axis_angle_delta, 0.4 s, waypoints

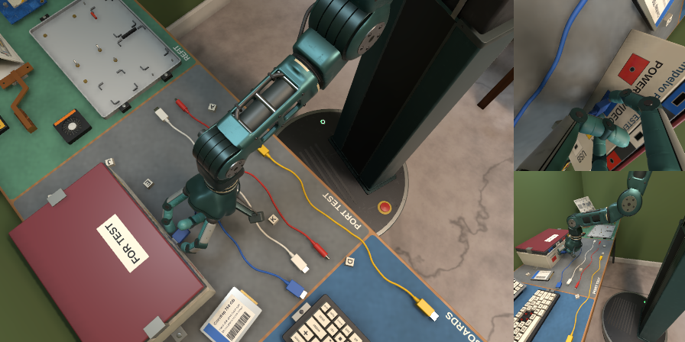R 509 89 841, 72 14 -68, 67 13 73, 38, tips 0 30 106, 23 13 152, -23 13 152. Base. Camera 444 300 1594, -15 -31 -94, -87 50 -3

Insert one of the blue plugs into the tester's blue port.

position: -1.8 -0.6 -0.1; rotation: -0.13 0.94 0.33 5.5; gripper: 3.8; thumb: 0.0 0.0 0.0; index: 0.0 0.0 0.0; middle: 0.0 0.0 0.0
